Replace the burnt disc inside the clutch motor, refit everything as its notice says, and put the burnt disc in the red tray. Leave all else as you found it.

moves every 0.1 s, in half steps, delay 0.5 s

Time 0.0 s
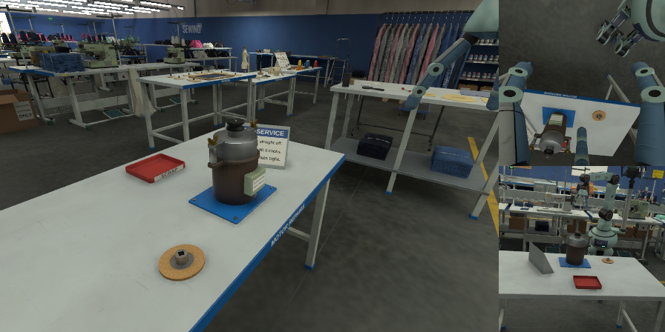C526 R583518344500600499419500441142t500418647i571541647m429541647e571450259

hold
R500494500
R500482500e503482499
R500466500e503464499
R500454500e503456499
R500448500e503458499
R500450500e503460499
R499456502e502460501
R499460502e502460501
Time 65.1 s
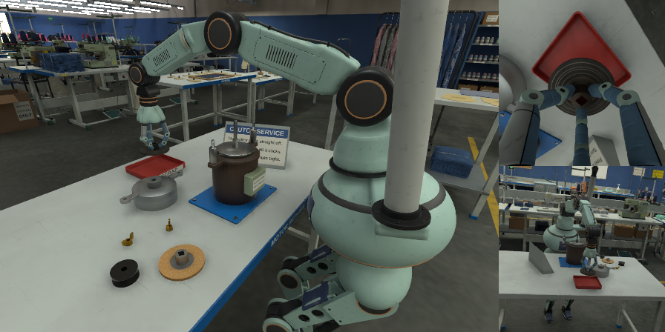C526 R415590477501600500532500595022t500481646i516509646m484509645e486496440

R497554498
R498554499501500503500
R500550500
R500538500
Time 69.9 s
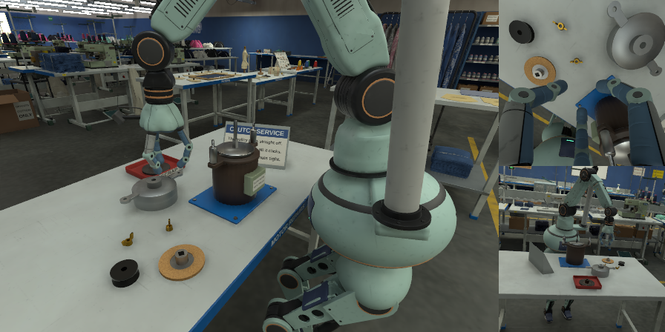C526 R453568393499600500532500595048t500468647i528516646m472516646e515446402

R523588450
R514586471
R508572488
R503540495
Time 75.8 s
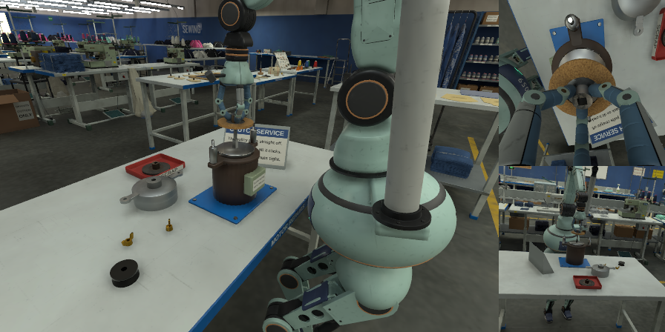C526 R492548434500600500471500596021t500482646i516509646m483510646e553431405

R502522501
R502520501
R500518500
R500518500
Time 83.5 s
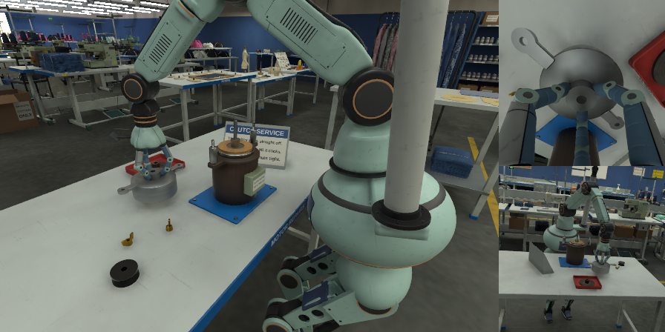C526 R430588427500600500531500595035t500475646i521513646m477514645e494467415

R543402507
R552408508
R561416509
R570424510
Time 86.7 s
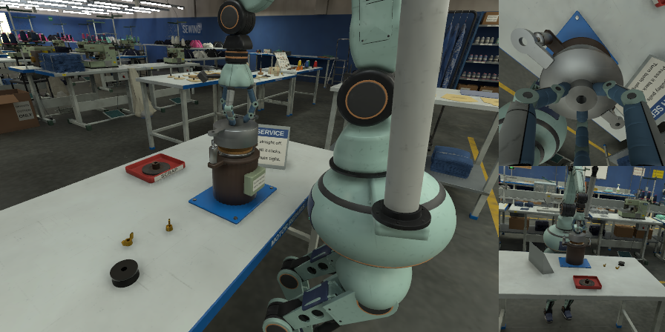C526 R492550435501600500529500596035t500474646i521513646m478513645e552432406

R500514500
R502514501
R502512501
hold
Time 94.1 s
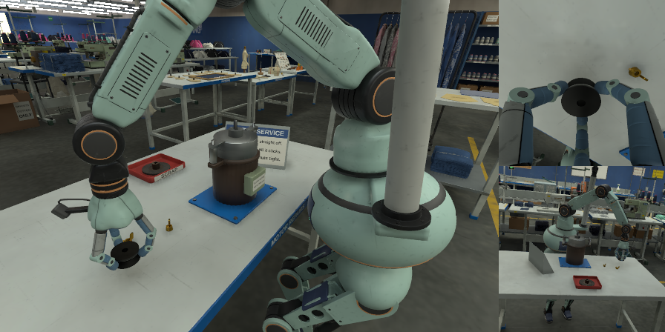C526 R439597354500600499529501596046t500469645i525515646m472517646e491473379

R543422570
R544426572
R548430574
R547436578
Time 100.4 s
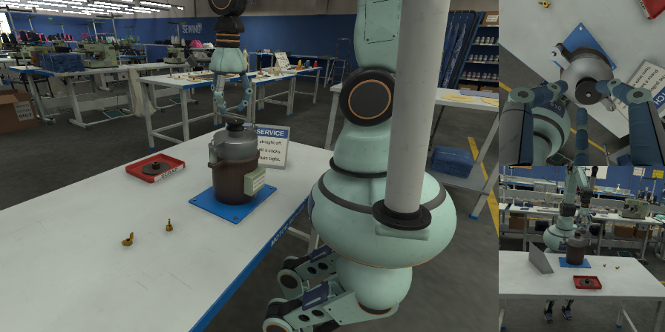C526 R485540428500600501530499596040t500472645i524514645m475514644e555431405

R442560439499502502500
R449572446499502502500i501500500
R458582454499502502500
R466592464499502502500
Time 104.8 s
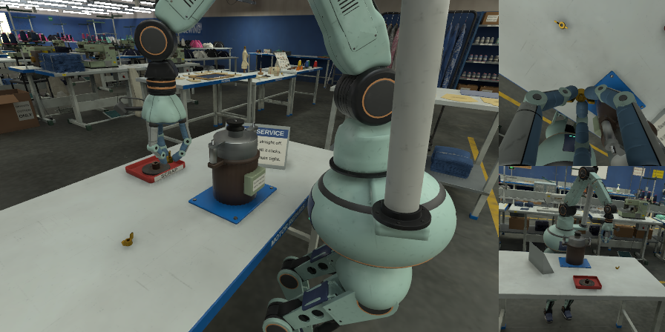C526 R454560396499600500534500594013t500485645i511507644m487508645e521442403

R565470580
R568480582
R569490585
R569498585
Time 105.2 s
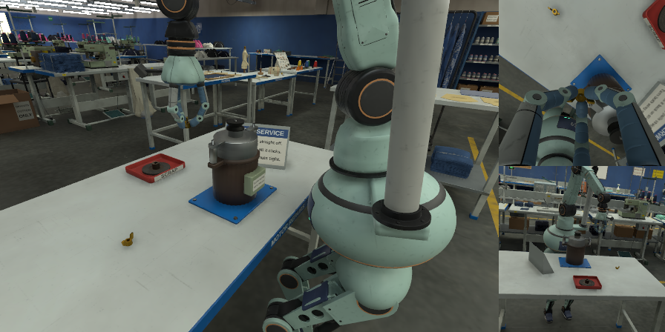C526 R465543408500600499534501594013t500485645i511507644m486508645e539435406

R570508586501498498500
R569518585
R567534581
R560546572504500498500
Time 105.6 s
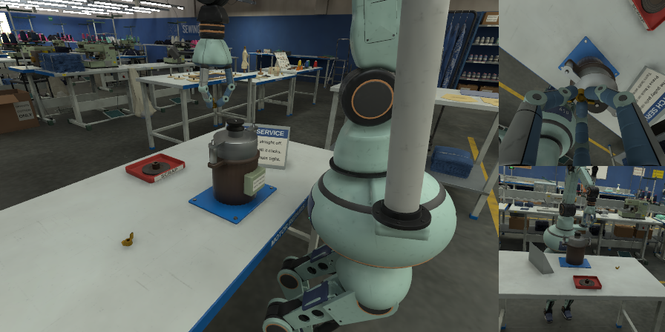C526 R480535425499600500533500594013t500485645i511507644m486508645e554431405

R543554554
R526556533
R514538516t500510495i490494494m514491492
hold
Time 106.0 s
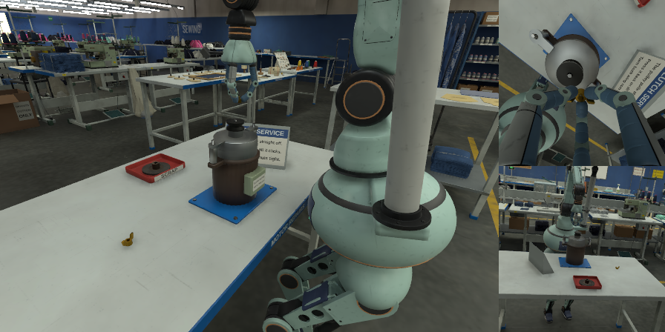C526 R495536443499600499532501595013t500485645i511507644m486508645e558431402

hold
hold
R499518502
R498534503
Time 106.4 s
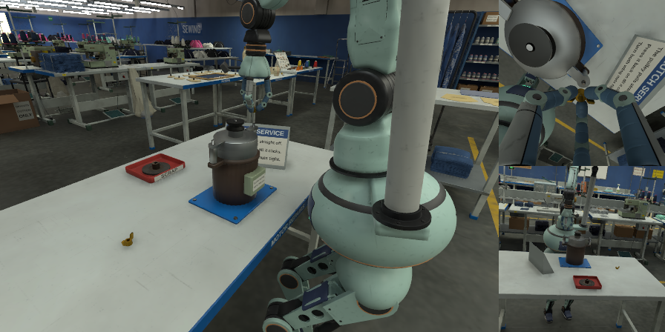C526 R505547455500600500532500595013t500485645i511507644m486508645e553432405

R499534502
R500526500
R500520500
R500516500500506500500
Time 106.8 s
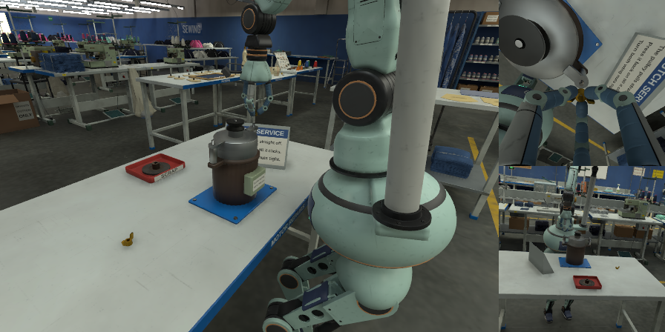C526 R505549455500600500532500595013t500485645i511506644m486508645e552432406

R502510501500544500500
R502504501499586502500
R503504499499606502500
R503504499500608500500
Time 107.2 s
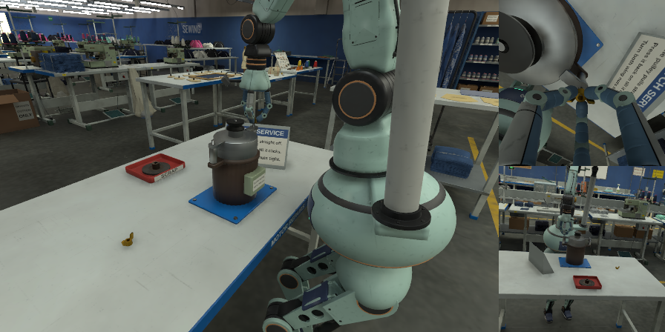C526 R505555456500600500532500595013t500485645i511506644m486508645e548433410

R503504499498608499500
R501504498500602500500
R500504500500564500500i488496494m511490493
hold
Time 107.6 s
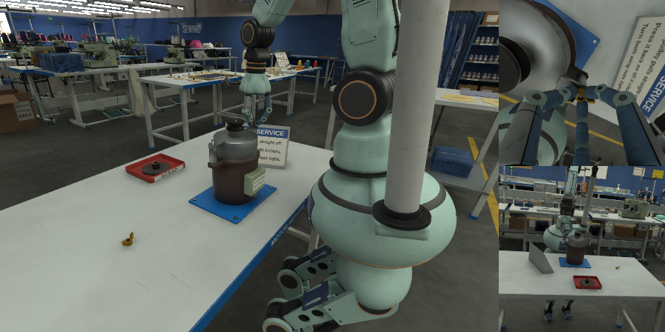C526 R505557456500600500553500585013t500485645i511506644m487508645e547433411

hold
hold
R500502500t500519490i478489486m522484484
R500500500m522485484
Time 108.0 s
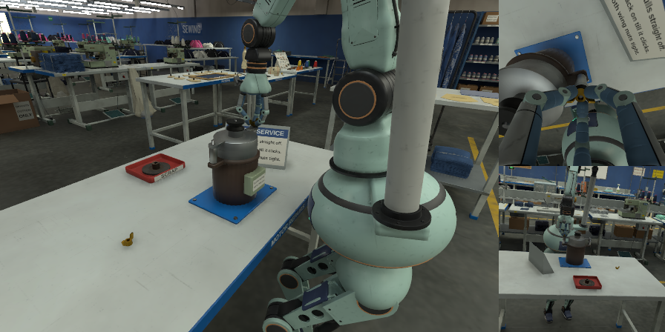C526 R506557456500600500599500513013t500485645i512506644m488508645e547433410

Rt500506497i492496496m508494496
R500500500500502500500t500498500i502501500m499501500
Rt500496500i503502500m497502500
Rt500495500i505503500m496502500
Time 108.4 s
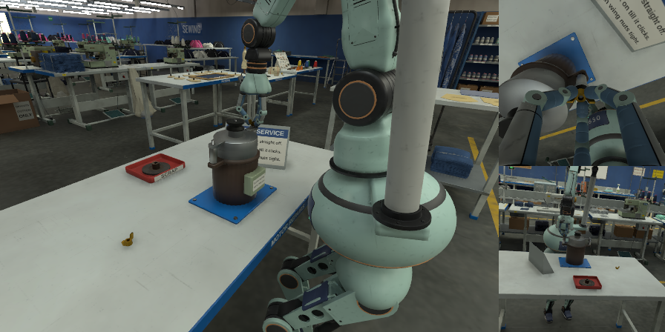C526 R506557456500600500600500503013t500485645i511506644m487508645e547433410

Rt500485501i514509501m487507501
Ri514509501
Rt500491501i510506501
hold
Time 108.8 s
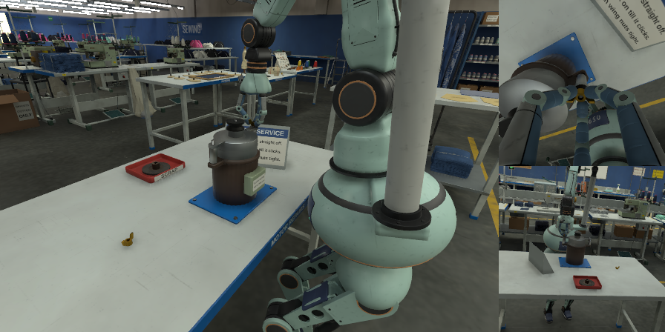C526 R506557456500600500600500502015t500483645i512506645m486509645e547433410

Ri501501501m498500501
R500500500500492500500
R500498500500452500500
R498496499500412500500
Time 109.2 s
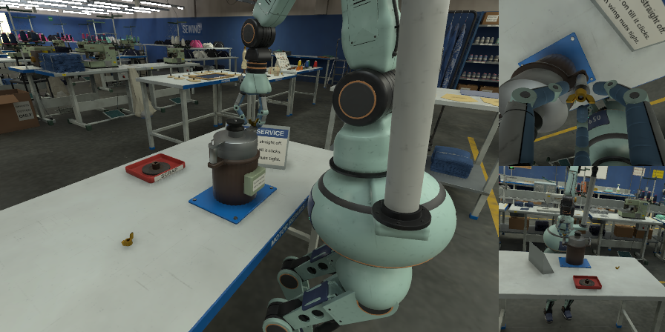C526 R506557456500600500600500502043t500469646i525514645m475515646e547433410

R498496499500394500500
R501496498500396500500
R517496504500436500500
R527498510
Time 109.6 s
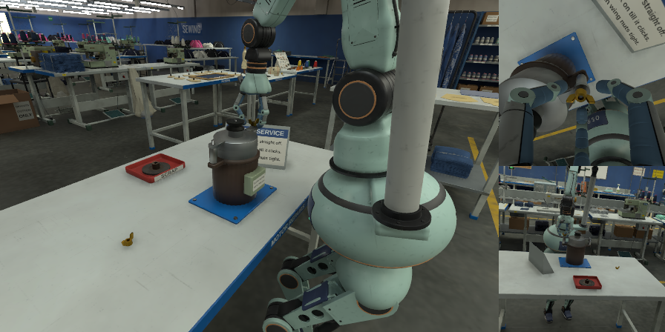C526 R506557456500600500600500509047t500468647i527516646m472516647e547433410

R501500520500498500500
R475500531
R485500545501498498500
R511500553
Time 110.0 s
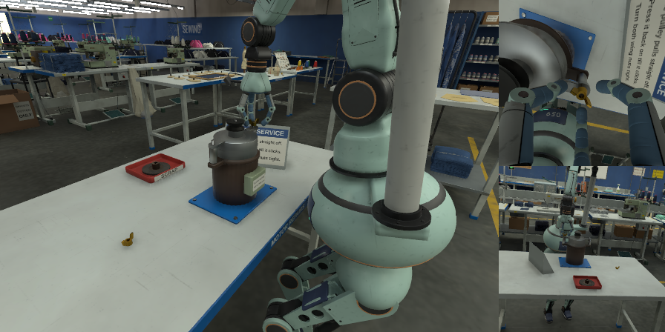C526 R506556455500600500568500573047t500468647i527516647m472516647e548433410

R539500532502500501500
R554502504t500504499
R545500474t500505499
R524500451t500505499
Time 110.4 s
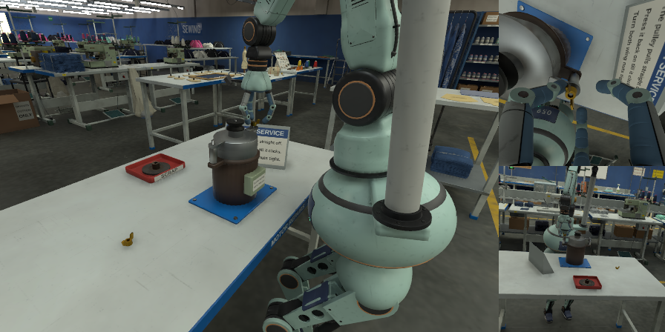C526 R506556461500600499565500576048t500467647i527516647m472516647e546433412

R492502447
R465502458498498499500
R450502489t500496501
R448502521500498500500t500495502
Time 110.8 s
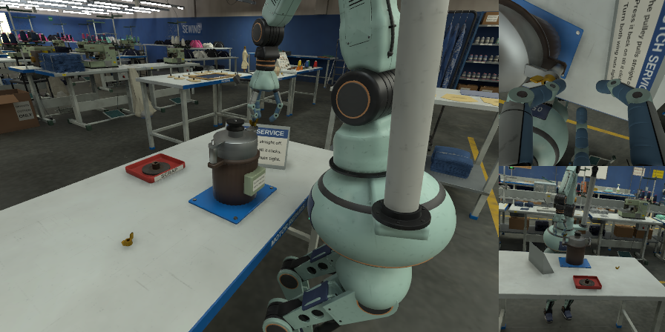C526 R514556465499600500565500576048t500467647i527516647m472516647e547433413

R471502545t500495502
R500500555t500496501
R533500541
R551500517502498501500t500502499
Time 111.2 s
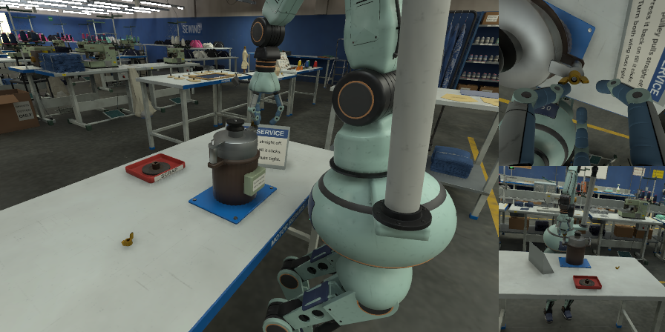C526 R511556456500600500564500577044t500473645i527516647m472516647e550432408

R549500484t500504499
R534502455t500505499
R503500447t500503499
R474500452498498499500
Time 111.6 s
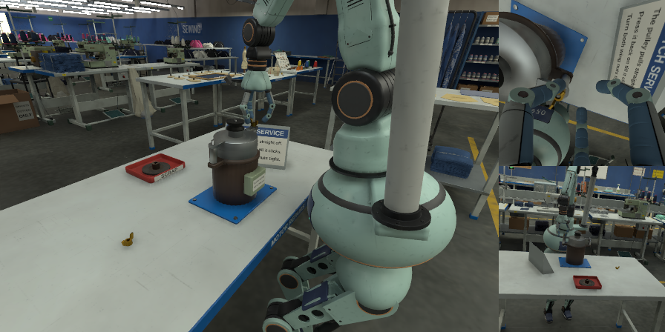C526 R507556465500600500563500577050t500464648i527516647m472516647e545434414

R454502480
R447502511500498500500t500496501
R463502538t500496501
R491500551t500497501
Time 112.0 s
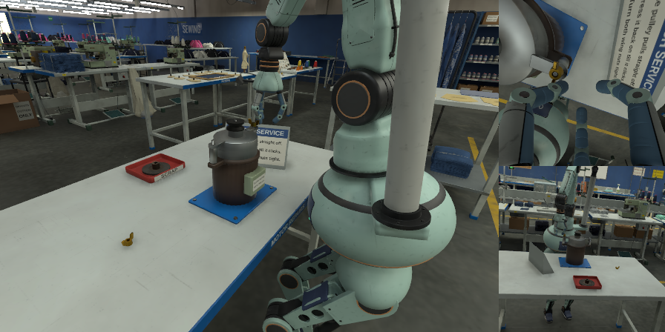C526 R515556461499600500563500578046t500471646i527516647m472516647e549433410

R523500546500500500500
R545500527
R549500494t500504499
R542502465500498500500t500505499
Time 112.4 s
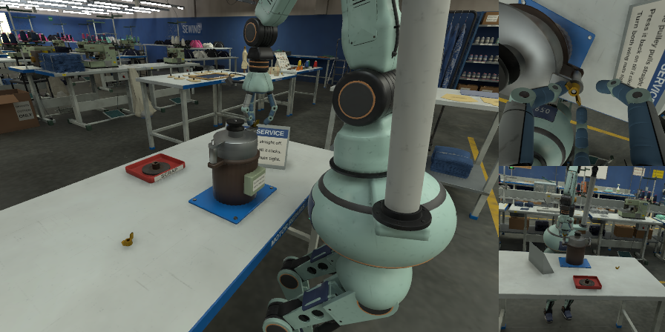C526 R506557459500600500562500579047t500469646i527516647m472516647e547433411

R514502449t500504499
R483502449
R457500470501498498500t500498501
R448500500t500496502
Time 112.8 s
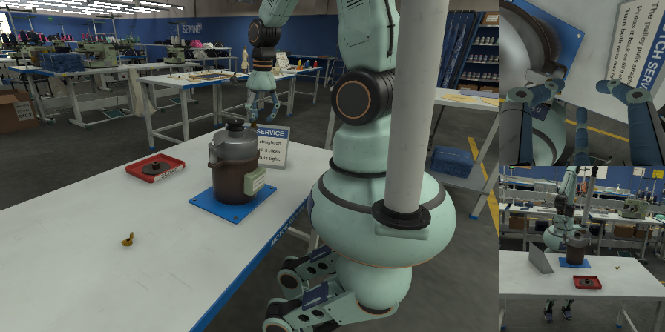C526 R511557466500600500562500578050t500464647i527516647m472516647e545434414

R460502532500498500500t500495502
R482502550t500495501
R512500548
R538500534
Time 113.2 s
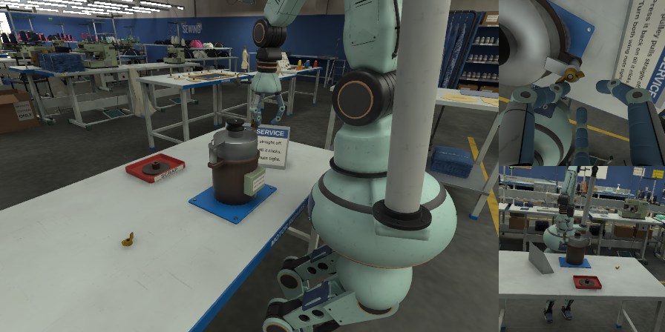C526 R512557457500600500561500579044t500473645i527516647m472516647e549432409

R548500503t500504499
R542500475500498500500t500506499
R529500459t500505499
R507500459
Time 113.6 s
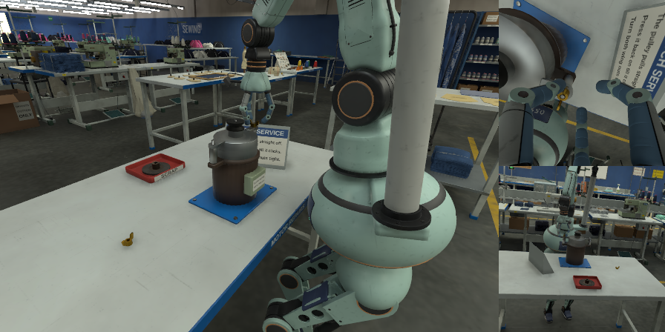C526 R506557464500600500560500580049t500465648i527516647m472516647e545434414

R486500467t500499500
R476500475t500497501
R474500485t500495501
R474500495t500492502
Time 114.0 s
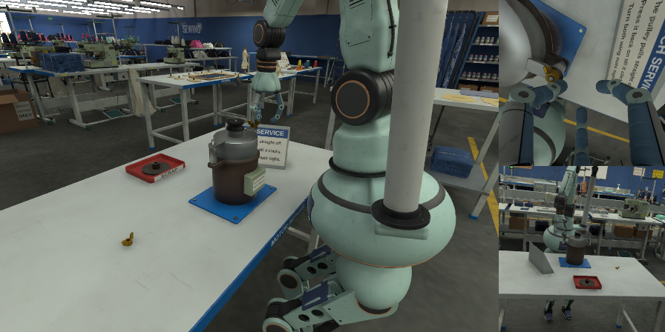C526 R514557463500600500560500580046t500470646i527516647m472516647e547433412

R473500504t500489503
R470498509t500486503
R469498518t500484504
R469500523t500482504
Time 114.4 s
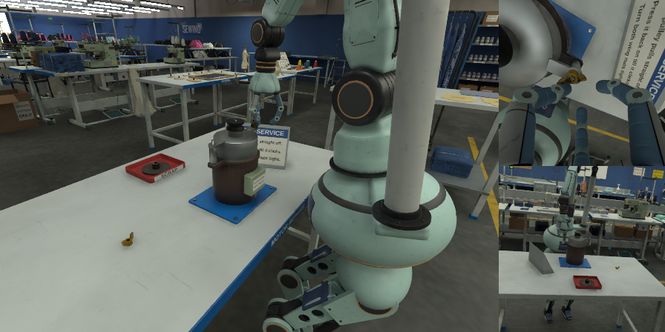C526 R512557457500600500559500580042t500476645i527516647m472516647e549432409

R470500521t500481504
Rt500481504
Rt500481504
Rt500480504
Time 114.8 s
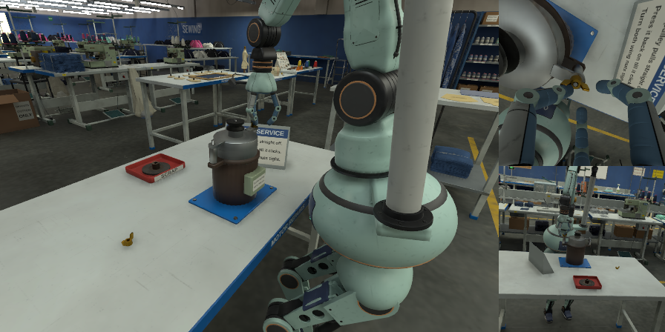C526 R510557457501600499558500581041t500477644i527516647m472516647e548433410

Rt500479504
R476502508t500478504
R482502498t500477504
R491502492t500476505
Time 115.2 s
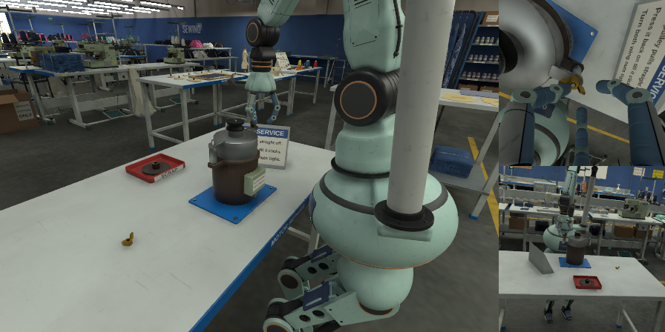C526 R510556458501600498557501582043t500474644i527516647m472516647e547433411

R504502491t500479503
R513502494t500497501
R510502499t500514498
R496502502t500517498
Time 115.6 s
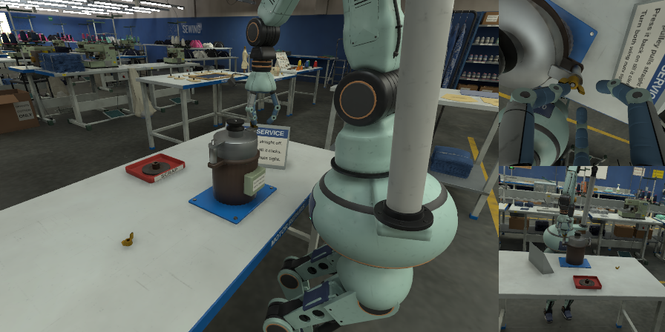C526 R510556458501600499557500582044t500473645i527516647m472516647e547433411

R485502505
R482500505t500506499
R483500508
R485500512t500503499
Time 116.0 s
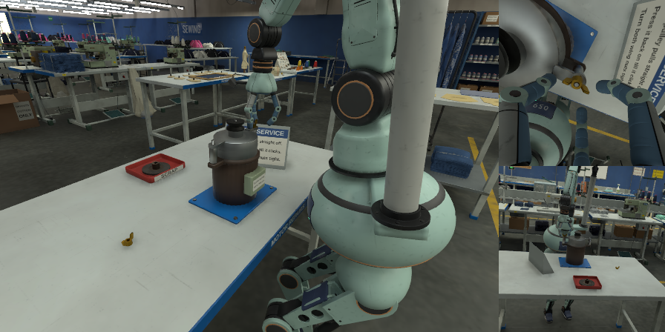C526 R510557456500600500559500581058t500452649i527516647m472516647e549432409

R488498511
Rt500506498
Rt500507498
hold
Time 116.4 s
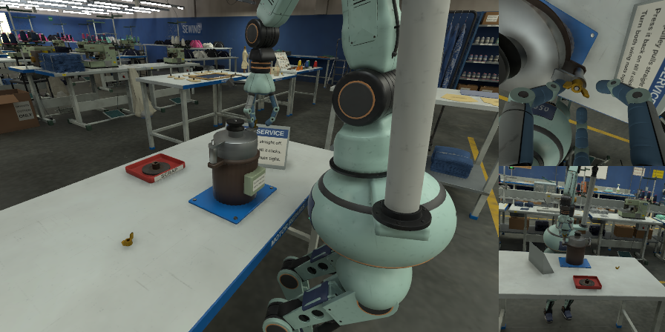C526 R509557457501600499559500581048t500467647i527516647m472516647e548433410

R500500504500512500500t500508498
R500500507500526500500t500509498
R501498506500522500500
R503498502500510500500t500506498
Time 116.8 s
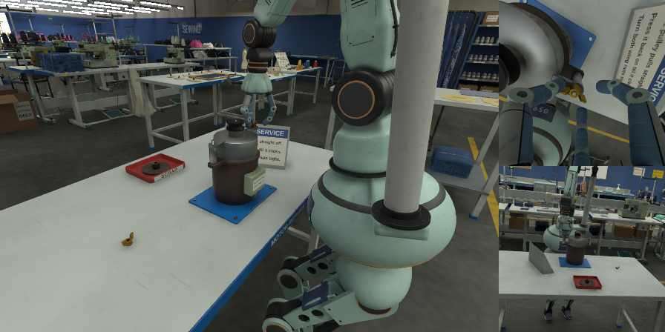C526 R507557458500600500559500580049t500465647i527516647m472516647e547433411

R502500501
Rt500501499
hold
R502500501500512500500t500499500
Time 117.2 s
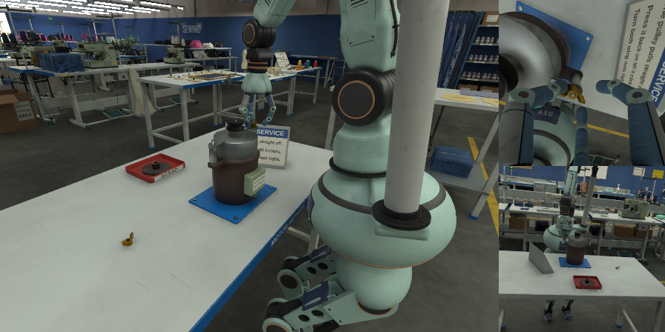C526 R506557459500600500568500573046t500470646i527516647m472516647e546433412

R502500504500526500500
R501500506500524500500t500498501
Rt500498501
Rt500498501
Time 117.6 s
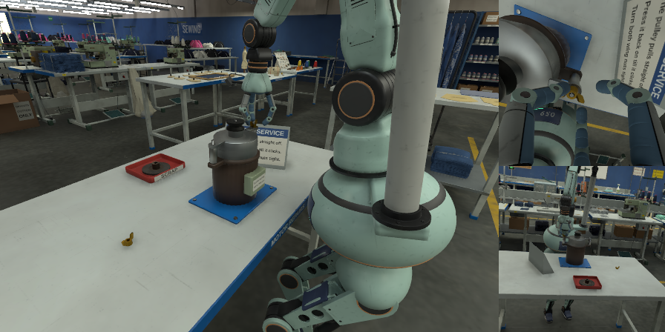C526 R507557459500600500570500572044t500472645i527516647m472516647e546433412

Rt500498501
hold
R503500502500512500500t500499500
R504500505500526500500
